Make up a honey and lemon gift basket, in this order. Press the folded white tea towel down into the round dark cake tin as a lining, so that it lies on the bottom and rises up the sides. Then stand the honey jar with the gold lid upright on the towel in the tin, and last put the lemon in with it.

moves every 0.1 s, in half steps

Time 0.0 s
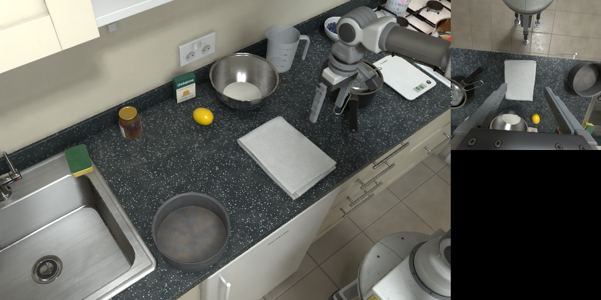C553 R572682417500600500419500441080e627606352

hold
R500504500
R500512500e500512500
R500524500e500526500
R500536500e500540500
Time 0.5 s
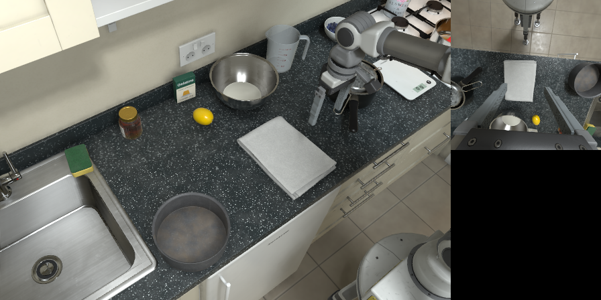C553 R572686417500600500419500441080e627608352

R500546500e500544500
R500558500e498546502
R500554500e500544500
R500546500e500544500
R500542500e500544500
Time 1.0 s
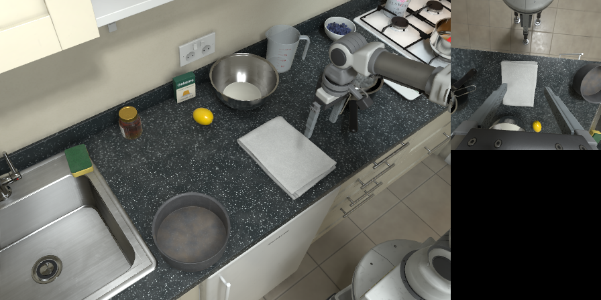C553 R572699417500600500419500441080e627619352

R500544500e500544500
R500546500e500544500
R500542500e500544500
R500542500e500544500
R500542500e500544500
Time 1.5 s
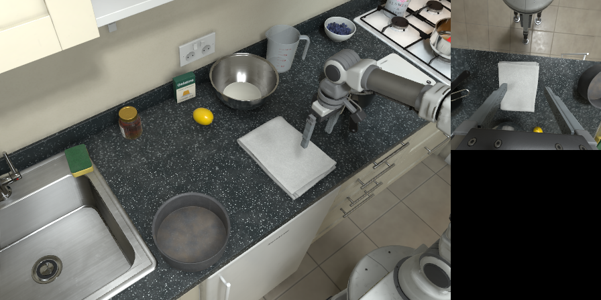C553 R572710417500600500419500441080e627631352

R500544500e500544500
R500544500e500544500
R500544500e500544500
R500544500e500544500
R500542500e500544500
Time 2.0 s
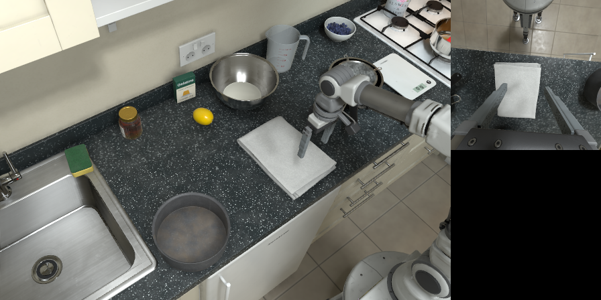C553 R572721417500600500419500441080e627642352

R500538500e500544500
R500530500e502542498
R500516500e502528498
hold
hold
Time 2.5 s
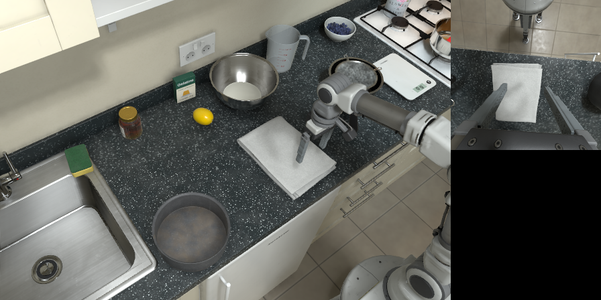C553 R572726417500600500419500441080e627650352

R500502500
hold
hold
R507520509500498500492
R514542521500496500481
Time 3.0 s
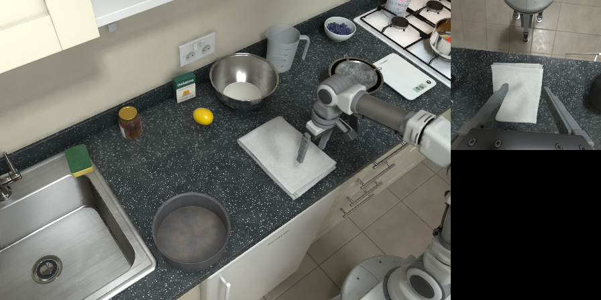C553 R573728418500600500419500441068e627650352

R519562532500496500500
R521568534500496500495
R519558530500496500500
R514540521
R507520509
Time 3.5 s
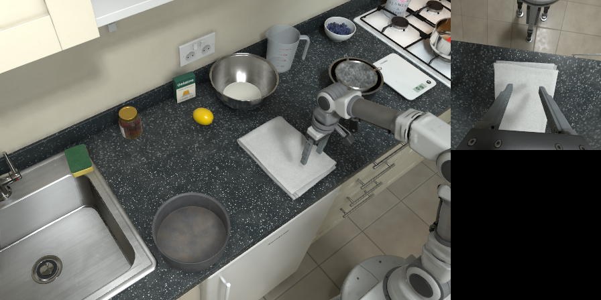C553 R577742425500600500421500438056e625652358

hold
hold
hold
R500526500
R498552500
R498570500
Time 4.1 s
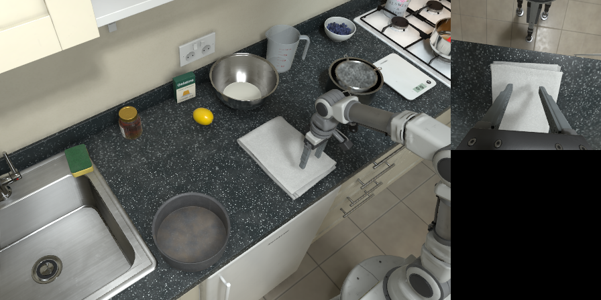C553 R577749425500600500421500438056e624652360

R500568500
R500562498
R500550500
R500538500
R502532500
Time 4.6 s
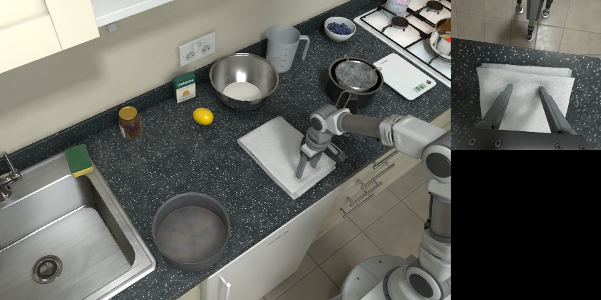C553 R577761425500600500421500438056e621655365

R500520500
R500516500500500500490
hold
R502514498
hold
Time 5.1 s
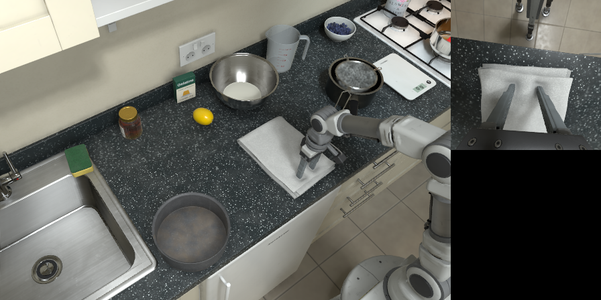C553 R577762425499600501421500438047e621655365

R502514498498500498490
hold
hold
hold
R502514498500500498490
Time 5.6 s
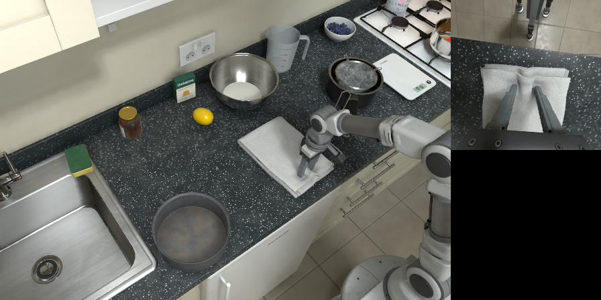C553 R577762425500600501421500438032e620655365

hold
hold
R502514498498500500500
R502514498498500500490
hold
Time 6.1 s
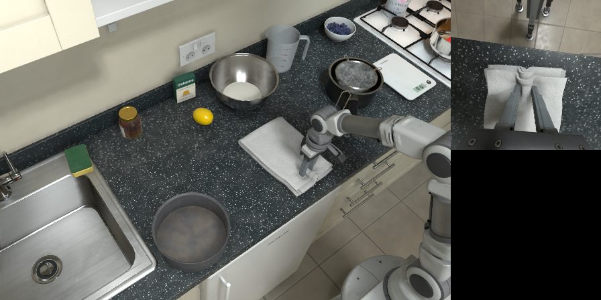C553 R577762425499600501421500438023e621655365

R502516498498500498494
hold
R502516498498500498490
R502516498498500498490
R500516498498500498491
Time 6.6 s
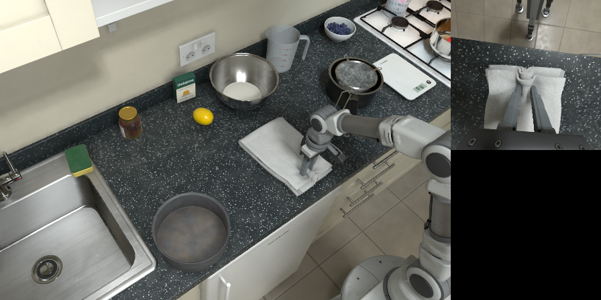C553 R577762425500600500421500438019e620655365

R502516498500500500491
R502516498500500500491
hold
hold
hold
R498488502
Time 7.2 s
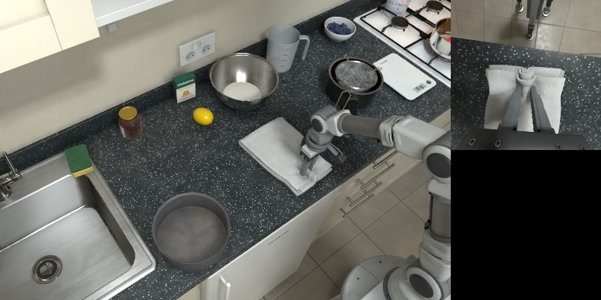C553 R577761425499600501421500438017e621655365

R493460507
R485430511498504500492
R477410512500508500492
R467398511500516500492
R458398506500526500500
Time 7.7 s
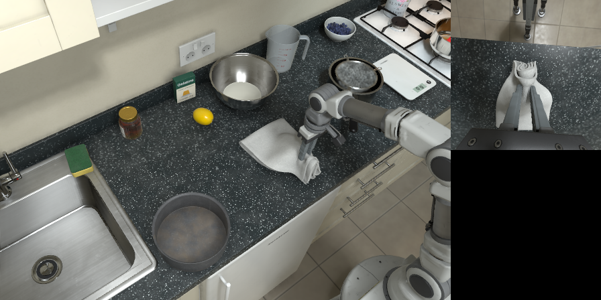C553 R572741427500600500417500445016e621654362

R450398503500534500500
R446398501500538500500
R440400498500544500500
R437404492500548500500
R429412477500554500500
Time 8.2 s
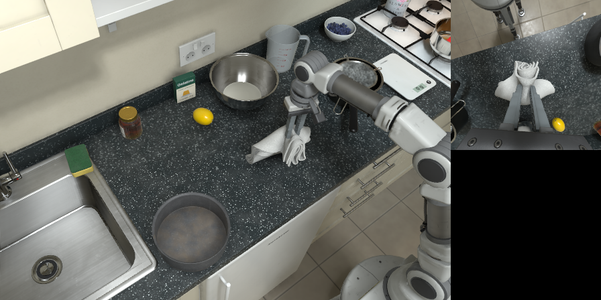C553 R557716426500600500402500478015e616655363

R424424463500558500500
R418440445500564500500
R417456434500568500500
R418474423500568502500
R420488417500568502500
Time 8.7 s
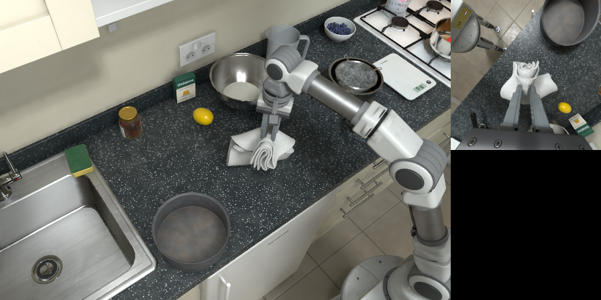C553 R537704411500600500405500533015e604659362

R421496411500568500500
R421500411500568500500
R426502415500566500500
R430500418498564502500
R444500435498550502500
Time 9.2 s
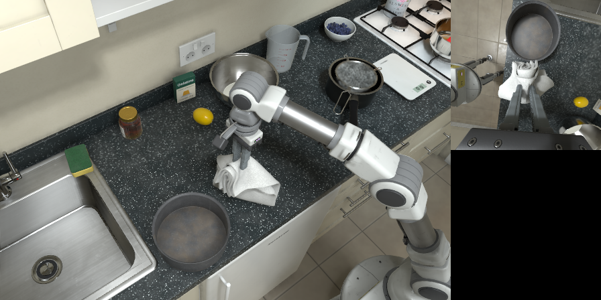C553 R518704389500600500437500578015e593664355

R459500454500536500500
R480500476500520500500
hold
R500498500
R500498500500502500500
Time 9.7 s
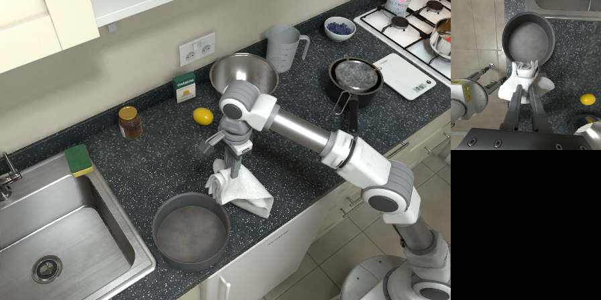C553 R514704385500600500446500584015e589666353

R500500500
hold
hold
R500500500500502500500
hold
